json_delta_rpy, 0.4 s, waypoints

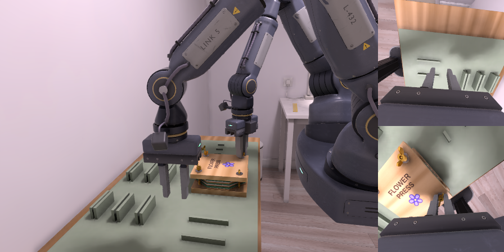R 346 -62 912, 0 0 -100, -57 -82 0, 13. L 463 297 962, 0 0 -100, 100 1 0, 29. Base. Camera 299 776 1252, 25 -93 -28, -97 -24 -5

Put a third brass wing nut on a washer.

{"right": {"position": {"x": 0.2, "y": 0.4, "z": -1.3}, "rotation": {"roll": -0.1, "pitch": 0.1, "yaw": 0.0}, "grip": 0.27}, "left": {"position": {"x": 0.4, "y": 0.1, "z": 0.0}}}
